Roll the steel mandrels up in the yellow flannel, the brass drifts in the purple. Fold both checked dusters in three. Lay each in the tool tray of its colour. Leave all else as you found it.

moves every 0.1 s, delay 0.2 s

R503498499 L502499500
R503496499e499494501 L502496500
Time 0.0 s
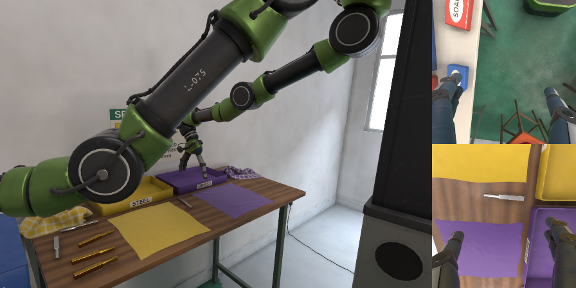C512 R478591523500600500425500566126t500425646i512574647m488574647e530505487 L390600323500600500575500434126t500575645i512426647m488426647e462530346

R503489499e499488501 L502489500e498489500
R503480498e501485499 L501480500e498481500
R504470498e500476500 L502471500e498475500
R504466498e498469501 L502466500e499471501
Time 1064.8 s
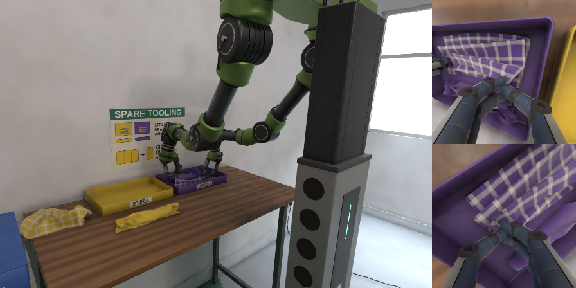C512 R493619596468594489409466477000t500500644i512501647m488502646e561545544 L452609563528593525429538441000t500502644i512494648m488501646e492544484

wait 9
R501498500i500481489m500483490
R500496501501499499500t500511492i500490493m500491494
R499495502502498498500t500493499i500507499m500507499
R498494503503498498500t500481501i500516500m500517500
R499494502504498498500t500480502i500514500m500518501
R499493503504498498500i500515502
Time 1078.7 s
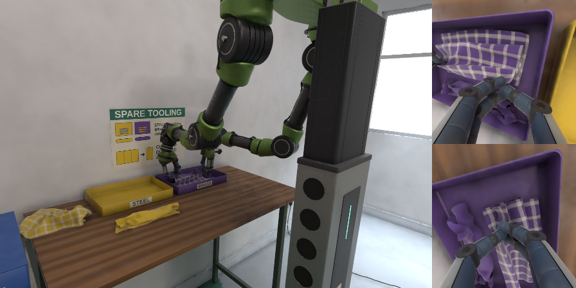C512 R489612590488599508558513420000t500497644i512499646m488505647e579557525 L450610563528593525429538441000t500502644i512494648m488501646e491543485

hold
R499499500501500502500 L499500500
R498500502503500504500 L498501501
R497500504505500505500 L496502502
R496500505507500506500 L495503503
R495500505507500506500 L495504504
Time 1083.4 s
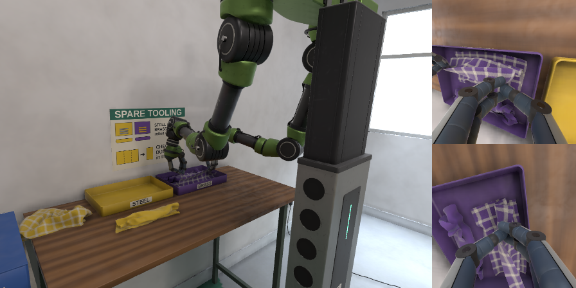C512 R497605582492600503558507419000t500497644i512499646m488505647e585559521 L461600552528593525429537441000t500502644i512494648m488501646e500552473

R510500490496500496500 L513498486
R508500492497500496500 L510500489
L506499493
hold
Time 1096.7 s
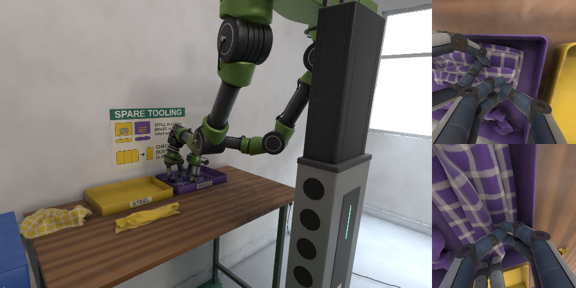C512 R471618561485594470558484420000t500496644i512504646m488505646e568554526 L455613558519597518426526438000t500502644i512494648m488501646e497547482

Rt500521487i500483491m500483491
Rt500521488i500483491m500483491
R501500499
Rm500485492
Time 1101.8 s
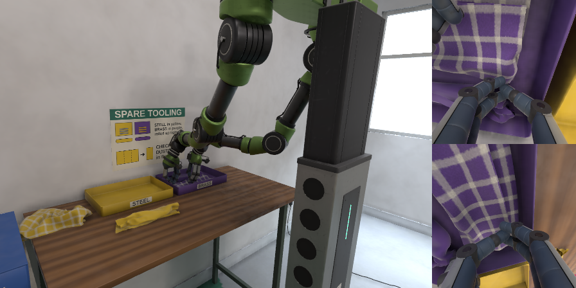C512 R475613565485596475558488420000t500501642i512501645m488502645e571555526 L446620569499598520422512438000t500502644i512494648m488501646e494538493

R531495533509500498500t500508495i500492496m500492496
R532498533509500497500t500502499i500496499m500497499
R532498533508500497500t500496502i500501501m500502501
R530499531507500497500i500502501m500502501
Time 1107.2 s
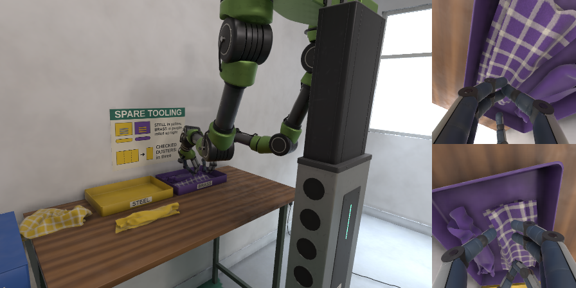C512 R491610594481598488559501419022t500480645i512519646m488519647e578556530 L475609576532593517417518553000t500505644i512497646m488497646e504552476

R498498503500500502500 L517503504504512500500
R498498503500499502500 L517506504503509500500
R498499503499499502500 L517510503
R498499502499500502500 L514518502
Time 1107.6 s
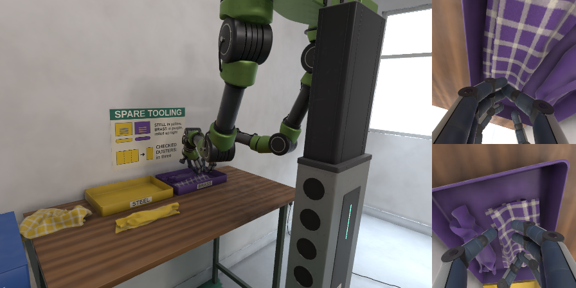C512 R490610595480597488559502419022t500480645i512519646m488519647e578556531 L481610578534592517427515567000t500505644i512497646m488497646e505552475

R498499502 L510525501
L505525500
R499499500500500501500 L503520500
L501512499
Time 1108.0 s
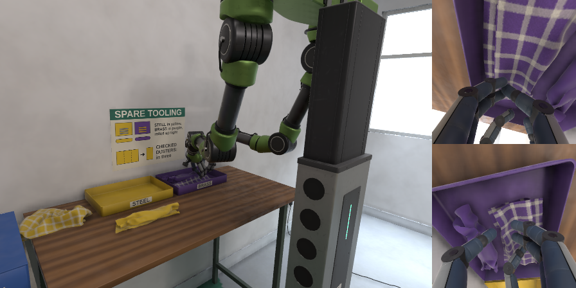C512 R489610596478597487559502419022t500480645i512519646m488519647e577556532 L485617579535592516429515569000t500505644i512497646m488497646e506552476

Lt500496498i500504498m500504498
Lt500487493i500511495m500511495
Lt500480487i500517490m500517490
Lt500480488i500517491m500517491
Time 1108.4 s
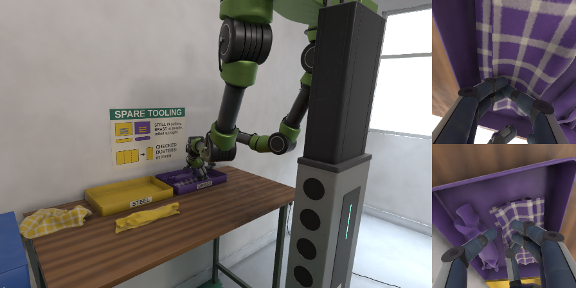C512 R489610596477596487559503419022t500480645i512519646m488519647e577556532 L485620579535592517429515569000t500504644i512497646m488497646e506552476

Lm500516491
Lt500483490
L501499499
L502499498500500499500
L503499497
L503499496499500499500
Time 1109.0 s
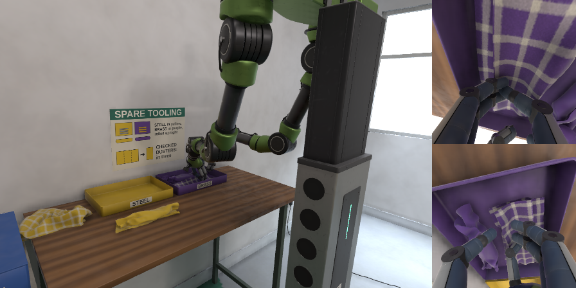C512 R489610596477596487559503419022t500480645i512519646m488519647e577556532 L485620578535592517429515569000t500501642i512499645m488499645e506552476

L503499496499500499500
L504499495
L504500495499500499500
L504500495499500499500
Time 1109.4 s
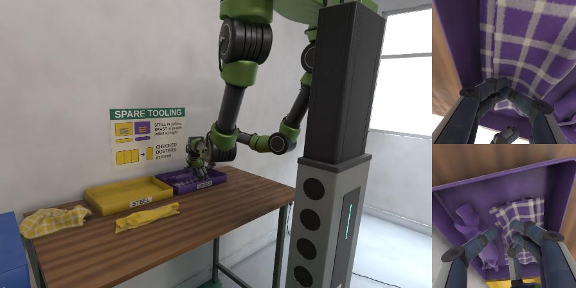C512 R489610596477596487559503419022t500480645i512519646m488519647e577556532 L486620578536592516429516569000t500501642i512499645m488499645e506552475

L504499496
L503499497499500499500
hold
L501499498
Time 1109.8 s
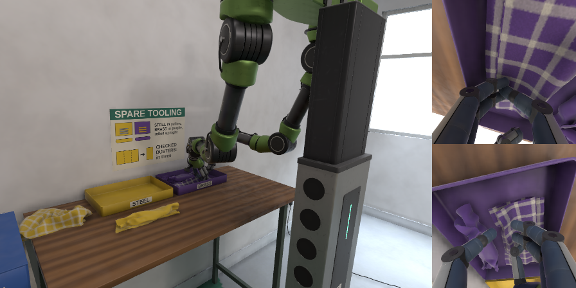C512 R489610596477596487559503419022t500480645i512519646m488519647e577556532 L487620576537592515429518569000t500501642i512499645m488499645e507552475

hold
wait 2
R499501500499500499500
R498502500499500498500
R497505501498500496500
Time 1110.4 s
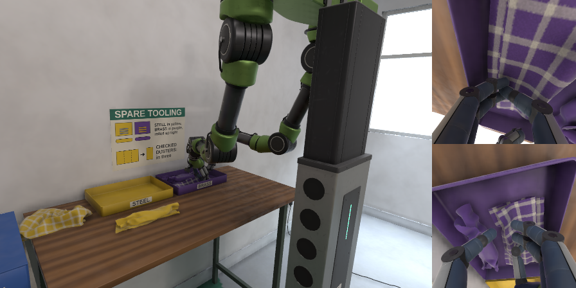C512 R489610596477596486559502419022t500480645i512519646m488519647e577556532 L488620576538592514430518569000t500501642i512499645m488499645e507552475

R496507501498500494500
R496508501498500493500
R497509500499500492500
R498510500500500492500
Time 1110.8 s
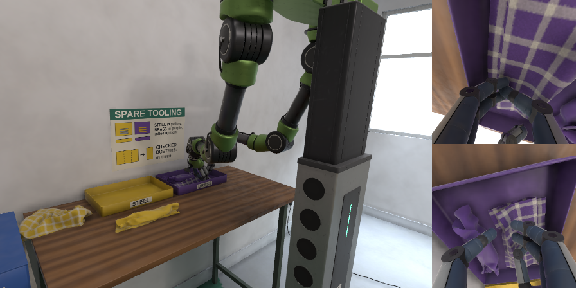C512 R488612597483597484559497419022t500480645i512519646m488519647e574554535 L488620576538592514430518569000t500501642i512499645m488499645e507552475

R499510499500500492500
R500510499500500493500
R500509498500500494500
R501508498500499495500
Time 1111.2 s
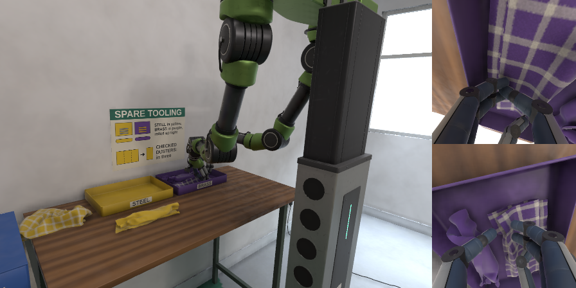C512 R488615597491598483558492419022t500480645i512519646m488519647e570552537 L488620576538592514430518569000t500501642i512499645m488499645e507552475

R500505498500499496500
R501503499
hold
R501500499
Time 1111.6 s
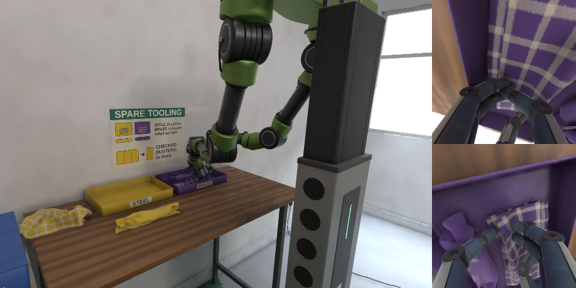C512 R488618596496598483559488420022t500480645i512519646m488519647e567551538 L488620576538592514430518569000t500501642i512499645m488499645e507552475

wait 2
Rt500504500i500496500m500494499
hold
R501499498501500501500t500504500i500496500m500494499
Rt500504500i500496500m500495500
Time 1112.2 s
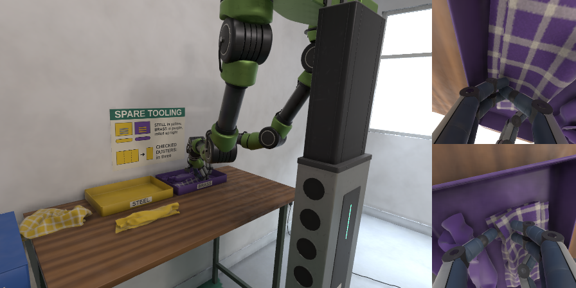C512 R488618596496598483559488420016t500482645i512517646m488515647e567551538 L488620576538592514430518569000t500501642i512499645m488499645e507552475

Rt500504500i500496500m500496500
R501499499501500501500t500504500i500496500m500496500
R501500499t500504500i500496500m500495500
R502500499501500501500t500504500i500496500
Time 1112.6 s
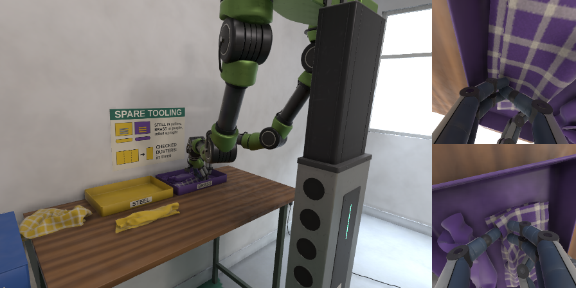C512 R488618596495599484559490420006t500487645i512512646m488510646e568551537 L488620576538592514430518569000t500501642i512499645m488499645e507552475

R501499499501501501500t500504500i500496500m500495500
R501499499t500504500i500496500m500495500
R501499499501500501500t500505500i500495500m500495500
Rt500505500i500495500m500494499
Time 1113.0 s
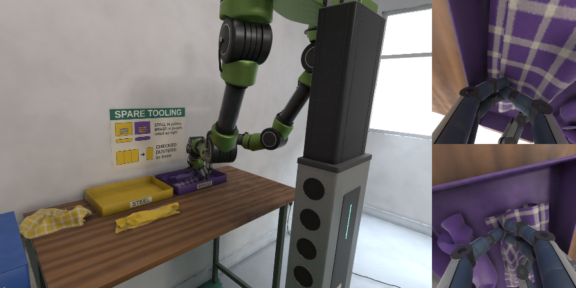C512 R488618596494599485558491419000t500491646i512508647m488507647e569552536 L488620576538592514430518569000t500501642i512499645m488499645e507552475

Rt500502500i500494500
Rt500501499i500493499m500496498
R500499499t500509496i500494497m500492497
Rt500519491i500488493m500485493
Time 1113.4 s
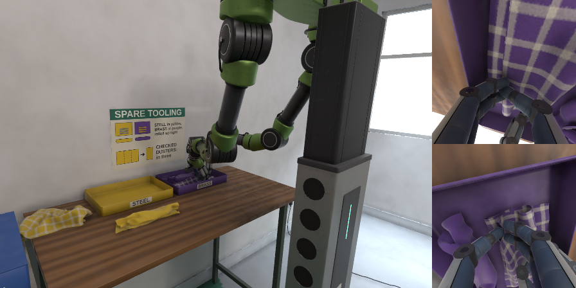C512 R488618596494599485559492419000t500490647i512506648m488506648e569552536 L488620576538592514430518569000t500501642i512499645m488499645e507552475

Rt500527485i500482489m500479489
Rt500529483i500480489m500476487
hold
hold
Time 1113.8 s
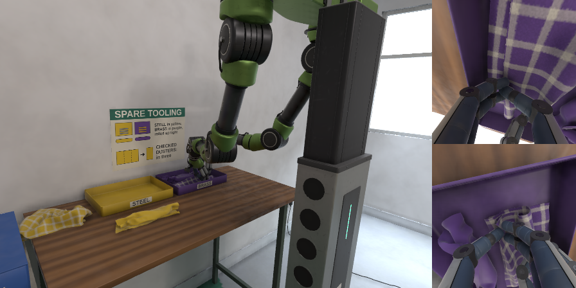C512 R488618596494599485559492419000t500492646i512504646m488506648e569552536 L488620576538592514430518569000t500501642i512499645m488499645e507552475

Rt500527484
hold
R501498498501500501500
R502497497502500502500
R504495496503500504500
R506493495505500506500
R506492494506500508500
R507491493507500509500
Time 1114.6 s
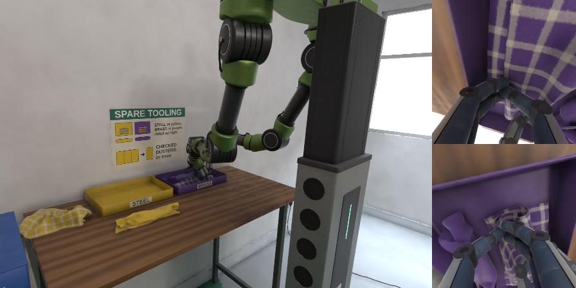C512 R489617596491599487559495419000t500492646i512504646m488506648e572553534 L488620576538592514430518569000t500501642i512499645m488499645e507552475

R506491493507500509500
R506491494507500509500
R505492494507500508500
R504493495506500507500
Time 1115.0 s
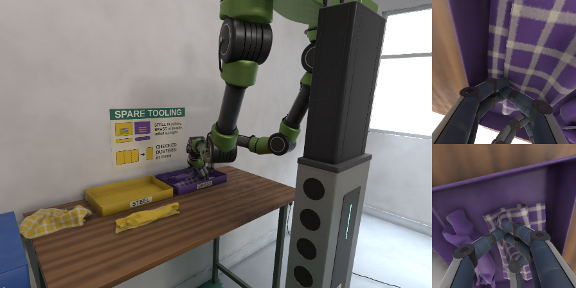C512 R490615594482598495559506419000t500492646i512504646m488506648e579557528 L488620576538592514430518569000t500501642i512499645m488499645e507552475

R503495496505500506500
R502496497504500505500
R502498497503500503500
hold
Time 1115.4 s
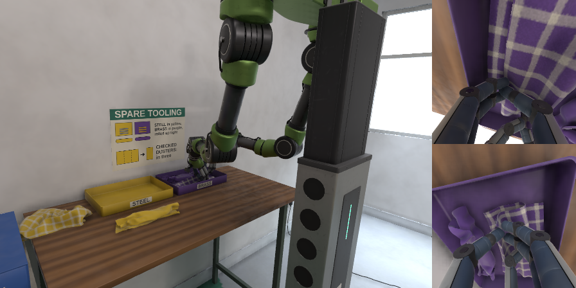C512 R491613593474597502558517420000t500492646i512504646m488506648e584559524 L488620576538592514430518569000t500501642i512499645m488499645e507552475

hold
hold
hold
hold
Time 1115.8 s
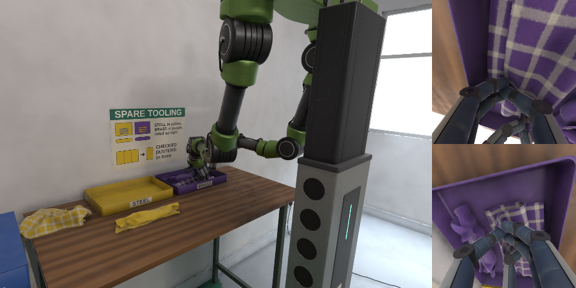C512 R491613593473596503558519420000t500492646i512504646m488506648e585559523 L488620576538592514430518569000t500501642i512499645m488499645e507552475

hold
R501499499501500501500
R501499499502500502500
R501499499503500503500
R501499499504500503500
R501499498504500504500
R501499498504500504500
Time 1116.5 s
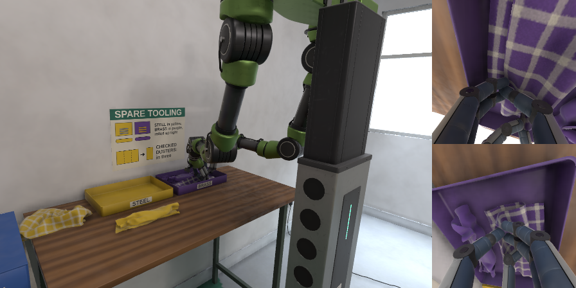C512 R492613593471596505557522421000t500492646i512504646m488506648e586559522 L488620576538592514430518569000t500501642i512499645m488499645e507552475

R501500498504500505500
R501500498505500505500
R501500499505500504500
R501500498505500504500
